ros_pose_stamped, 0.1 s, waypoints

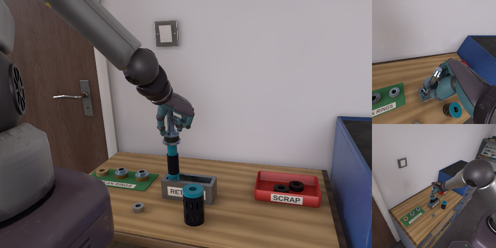R 598 7 214, 24 29 -93, 76 -65 0, 21, tips 15 21 124, 15 72 125, 6 44 75, -10 40 67, -21 39 60. Base. Camera -117 -279 466, 90 31 -30, 31 -95 -5
pose: {position: {x: 0.5975, y: 0.0070, z: 0.2144}, orientation: {x: -0.891, y: -0.413, z: -0.172, w: 0.081}}
gripper: {position: 0.0215}
thumb: {thumb_x: 0.0150, thumb_y: 0.0214, thumb_z: 0.1241}
index: {index_x: 0.0152, index_y: 0.0720, index_z: 0.1253}
middle: {middle_x: 0.0062, middle_y: 0.0437, middle_z: 0.0746}
ring: {ring_x: -0.0098, ring_y: 0.0401, ring_z: 0.0665}
little: {little_x: -0.0214, little_y: 0.0390, little_z: 0.0600}
base: {forward: 0.0000, left: 0.0000, turn_left: 0.000}

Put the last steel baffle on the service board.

pose: {position: {x: 0.5977, y: 0.0068, z: 0.2154}, orientation: {x: -0.891, y: -0.412, z: -0.175, w: 0.079}}
gripper: {position: 0.0124}
thumb: {thumb_x: 0.0151, thumb_y: 0.0280, thumb_z: 0.1241}
index: {index_x: 0.0154, index_y: 0.0654, index_z: 0.1253}
middle: {middle_x: 0.0062, middle_y: 0.0437, middle_z: 0.0747}
ring: {ring_x: -0.0098, ring_y: 0.0401, ring_z: 0.0666}
little: {little_x: -0.0206, little_y: 0.0388, little_z: 0.0594}
base: {forward: 0.0003, left: -0.0003, turn_left: -0.001}
